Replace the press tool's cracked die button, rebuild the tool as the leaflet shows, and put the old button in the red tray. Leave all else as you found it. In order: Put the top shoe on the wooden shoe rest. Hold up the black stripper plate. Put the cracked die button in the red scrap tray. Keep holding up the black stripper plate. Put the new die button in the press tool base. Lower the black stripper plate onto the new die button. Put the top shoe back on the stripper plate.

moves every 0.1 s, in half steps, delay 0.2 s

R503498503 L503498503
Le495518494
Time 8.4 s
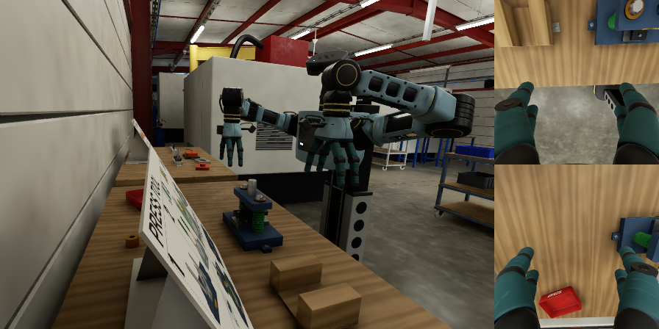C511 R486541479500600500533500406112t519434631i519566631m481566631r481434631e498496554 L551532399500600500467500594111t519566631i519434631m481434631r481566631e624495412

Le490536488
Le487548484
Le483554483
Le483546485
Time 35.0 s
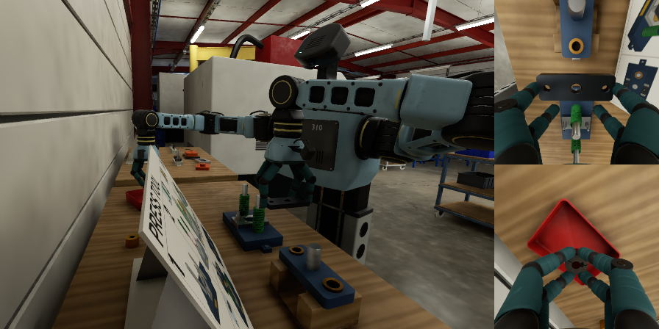C511 R411564472501600500600499495002t520491629i519509629m481510630r481490630e459512532 L522544384500600500407500463092t519553631i519445631m481467632r481533632e586495341

hold
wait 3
R505498499
hold
hold
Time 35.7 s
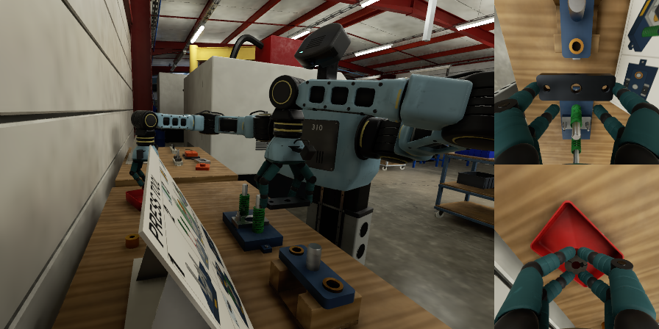C511 R411564472500600500600500495001t520491629i519509629m481510630r481490630e459512532 L522544384500600500407500463092t519553631i519445631m481467632r481533632e586495341

R503496499
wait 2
R504518500
R506540501
R507556500
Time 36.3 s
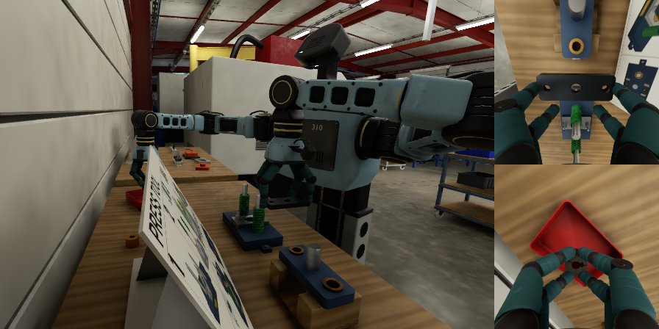C511 R411565471500600500600500495001t520491629i519509629m481510630r481490630e459512532 L522544384500600500407500463092t519553631i519445631m481467632r481533632e586495341

R507560500
R507550500
R507540500
R506524501t499503498i500492496m500491495r500510495
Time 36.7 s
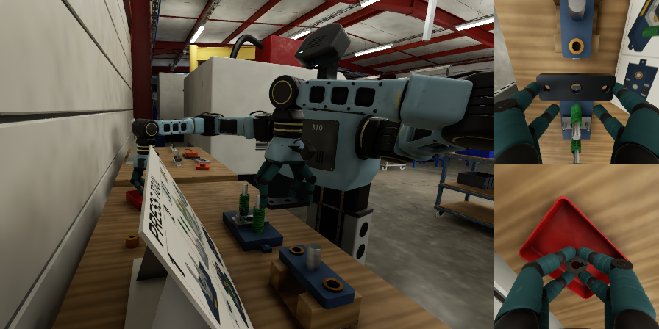C511 R412574471500600500600500495001t520491629i519509629m481510630r481490630e459514532 L522544384500600500407500463092t519553631i519445631m481467632r481533632e586495341

Rt499495501i500502500m500502500r500499499
Rt499490502i500510501m500509501r500492501
Rt499490502i500511502m500510502r500491501
Rt499491502i500510502m500510502r500491502
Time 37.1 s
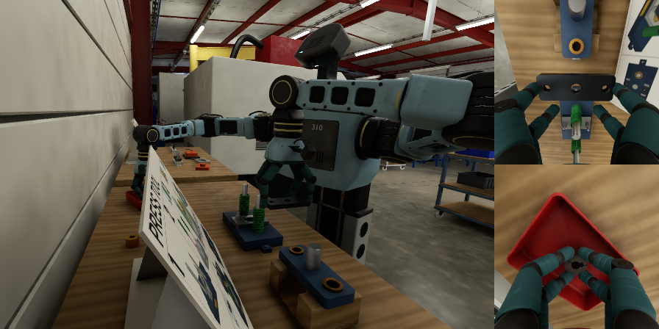C511 R413577471500600500600500495009t519486630i519512630m481512630r481487630e459515532 L522544384500600500407500463092t519553631i519445631m481467632r481533632e586495341

Rt499497501i500505501m500505501r500495501
Ri500501500m500501500r500499500
Rt500501500
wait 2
R503474499
R502448497t500498500i500503500m500503500r500497500
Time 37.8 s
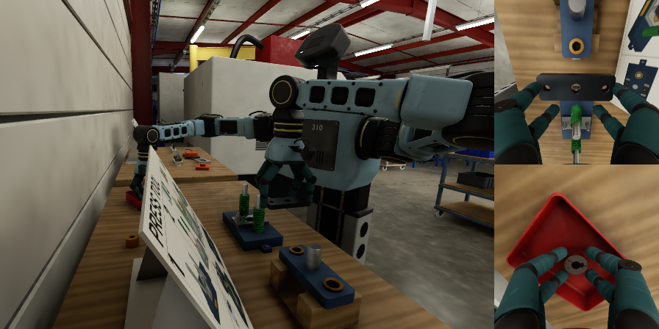C511 R413577471500600500600500495024t518480632i519520631m481520631r481480631e459515532 L522544384500600500407500463092t519553631i519445631m481467632r481533632e586495341

R506418481e491480488
R513406461i500502500m500502500r500498500e484478475
R522426425e471482451
R530460395e466492427
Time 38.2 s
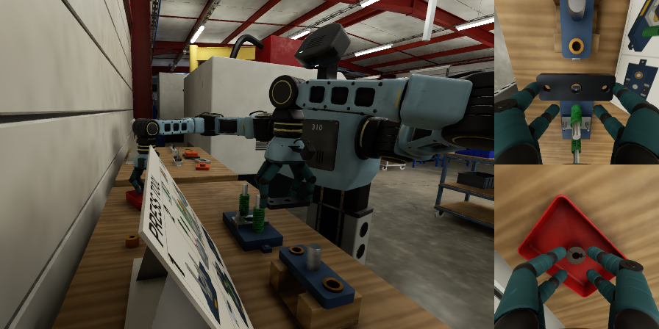C511 R413567469500600500600500495028t518478632i519522631m481522631r481478631e458513531 L522544384500600500407500463092t519553631i519445631m481467632r481533632e586495341

R534492372e461500411
R538508362e464504398
R540516362e468504392
R540516362
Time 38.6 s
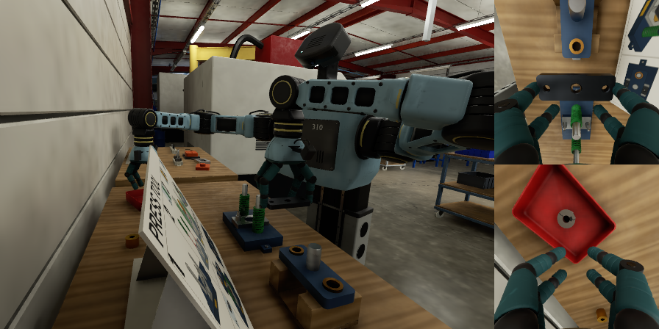C511 R417563451500600500600500495028t518478632i519522631m481522631r481478631e453512519 L522544384500600500407500463092t519553631i519445631m481467632r481533632e586495341

R540518362
R540518362
R540520359
R540520359
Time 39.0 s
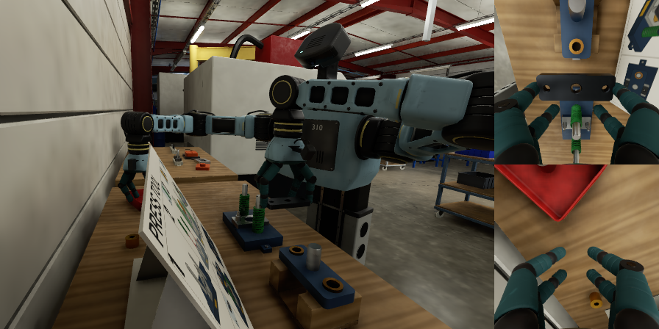C511 R424567427500600501600500495028t518478632i519522631m481522631r481478631e449513501 L522544384500600500407500463092t519553631i519445631m481467632r481533632e586495341

R539520363
R538518370
R533514390
R526512414
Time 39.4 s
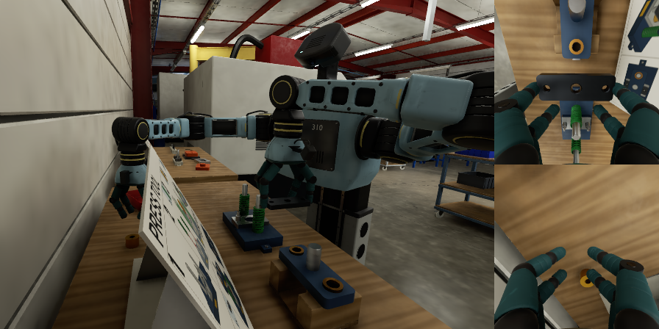C511 R429570405501600501600499495028t518478632i519522631m481522631r481478631e451515481 L522544384500600500407500463092t519553631i519445631m481467632r481533632e586495341

R516506447
hold
R504500493
hold
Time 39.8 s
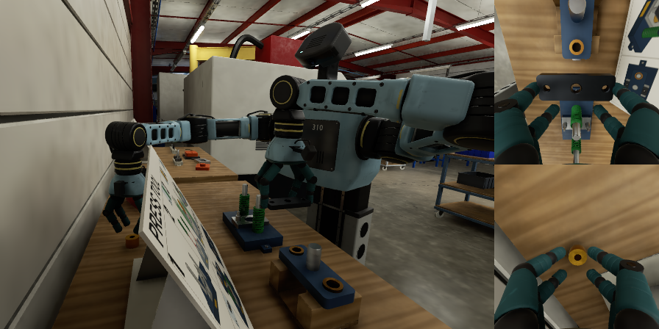C511 R432571396500600501600500495028t518478632i519522631m481522631r481478631e455515470 L522544384500600500407500463092t519553631i519445631m481467632r481533632e586495341

hold
hold
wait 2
R500498504
hold
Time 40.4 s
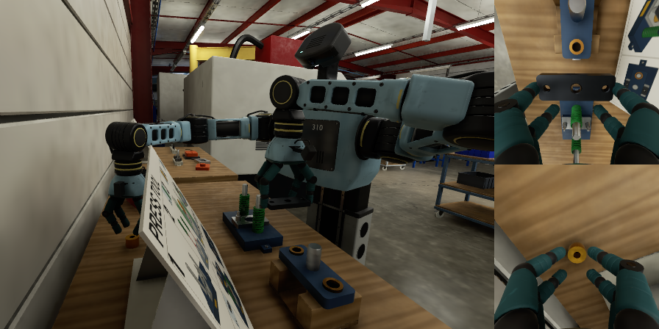C511 R432571396500600500600500495028t518478632i519522631m481522631r481478631e455516470 L522544384500600500407500463092t519553631i519445631m481467632r481533632e586495341

hold
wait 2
R503514502e502498497
R503530502e503506495
R505538503
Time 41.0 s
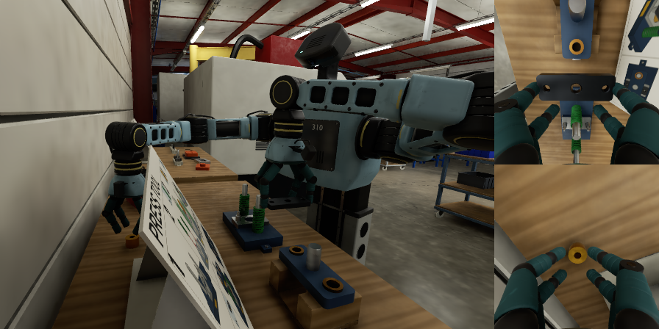C511 R432571396500600500600500495028t518478632i519522631m481522631r481478631e455515470 L522544384500600500407500463092t519553631i519445631m481467632r481533632e586495341

R505536503
R503524502
hold
hold
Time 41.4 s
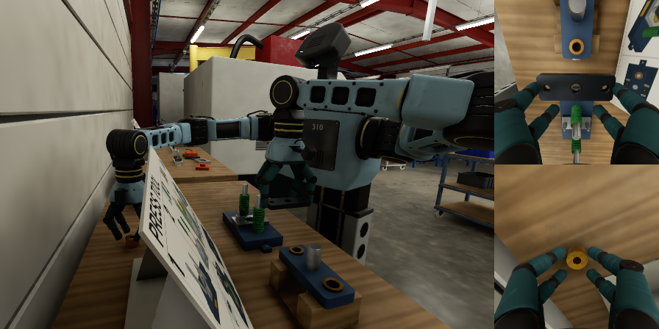C511 R432577396500600500600500495028t518478632i519522631m481522631r481478631e455517470 L522544384500600500407500463092t519553631i519445631m481467632r481533632e586495341

Rt500506500i500494500m500494500r500506500
Ri500489500m500489500r500511500
Rt500506500i500493500m500495500
Rt500506500i500495500m500494500r500505500
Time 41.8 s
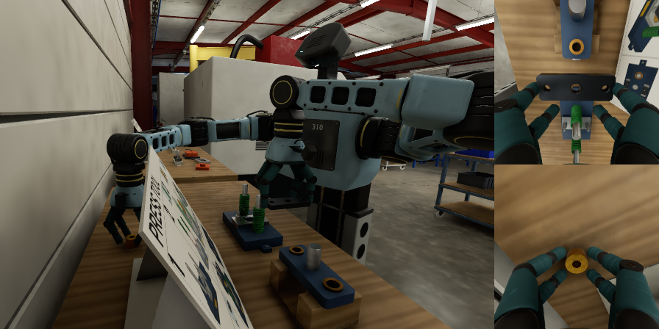C511 R432578396500600500600500495019t518482632i519518631m481518631r481482631e455517470 L522544384500600500407500463092t519553631i519445631m481467632r481533632e586495341

Rt500504499i500497499m500496499r500502499
Rt500507497i500490496m500490496r500508496
Rt500508496i500486494m500487494r500513494
Rr500511495
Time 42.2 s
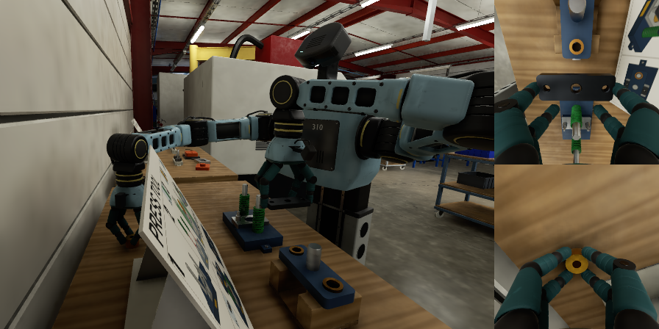C511 R432578396500600500600500495011t518486631i519514631m481513631r481487631e455518470 L522544384500600500407500463092t519553631i519445631m481467632r481533632e586495341

hold
Ri500490496r500510496
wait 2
R502474501
R504446505
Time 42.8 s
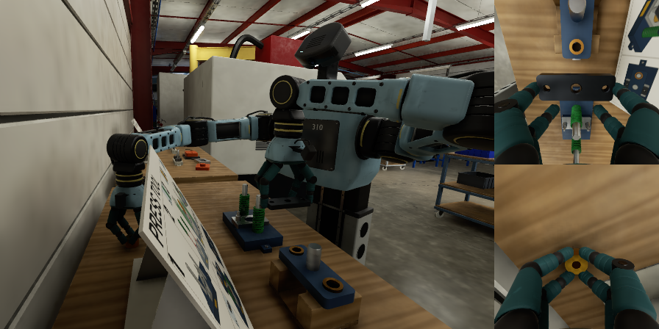C511 R432578396500600500600500495006t519489630i519511630m481510630r481489630e455518470 L522544384500600500407500463092t519553631i519445631m481467632r481533632e586495341

R515412513
R532396528500496500500
R560402548500490500500t500507497i500488495m500489495r500512495
R586422568500484500500t500508497i500486494m500487495r500514494e476472574
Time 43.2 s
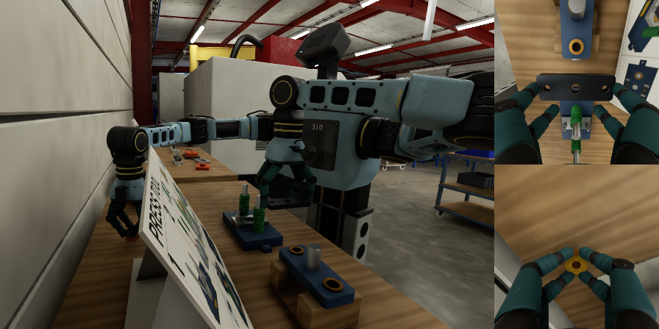C511 R434567397500600500600500495006t519489630i519511630m481510630r481489630e454513472 L522544384500600500407500463092t519553631i519445631m481467632r481533632e586495341

R603440582501480498500t500509496i500485492m500485493r500516492e478476582
R611452587501478498500
R616456587504478498500
R621456583504478498500i500486493
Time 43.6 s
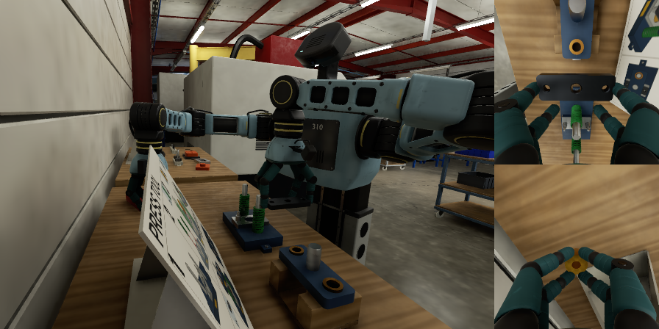C511 R448557408499600499600501505004t519490629i519510629m481509629r481490630e450509485 L522544384500600500407500463092t519553631i519445631m481467632r481533632e586495341

R623450571504478498500
R627444559502476497500
R630440542501476498500e503472495
R636444528501476498500e505470471
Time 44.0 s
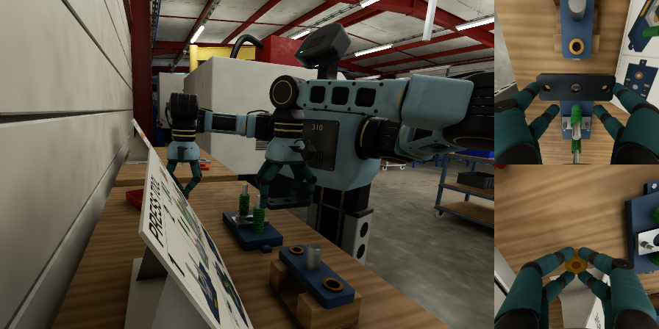C511 R466549420499600499599501516003t519490629i519510629m481509629r481490630e449507493 L522544384500600500407500463092t519553631i519445631m481467632r481533632e586495341

R642456517503478499500e507470451
R645472512502478497500e511478437
R644496511502478497500e516482428
R635522510502480497500
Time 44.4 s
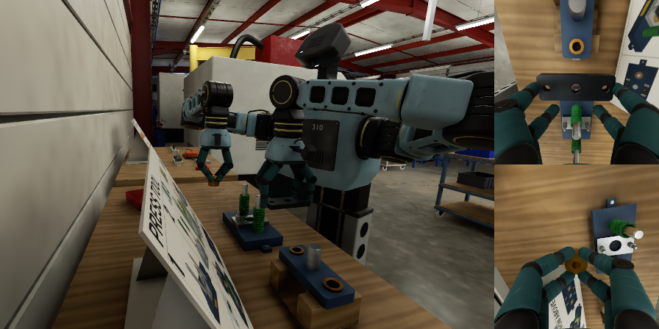C511 R485542423499600499596502527003t519490629i519510629m481509629r481490630e450503488 L522544384500600500407500463092t519553631i519445631m481467632r481533632e586495341

R601562509501484498500
R562598508
R529614505
R511610504
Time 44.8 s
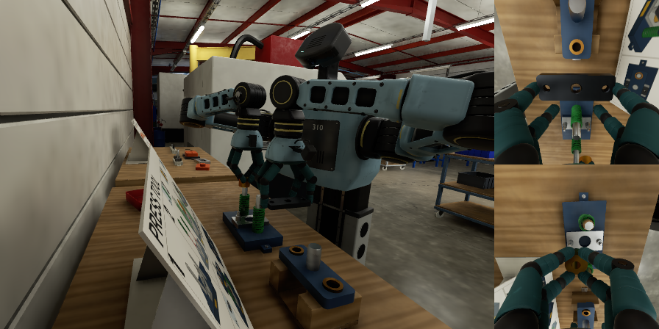C511 R504547424499600500593501537003t519490629i519510629m481509629r481490630e452504478 L523544384500600500407500463092t519553631i519445631m481467632r481533632e586495341

R505588503
R504564505
R502538504
hold
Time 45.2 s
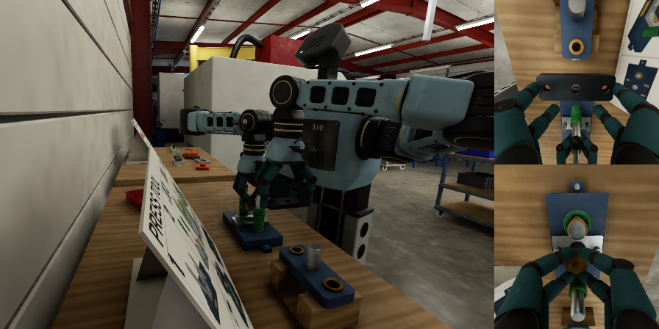C511 R506563424500600500593500538003t519490629i519510629m481509629r481490630e452511478 L522544384500600500407500463092t519553631i519445631m481467632r481533632e586495341

hold
hold
hold
R502500501t499507497i501486494m501486493r501516492
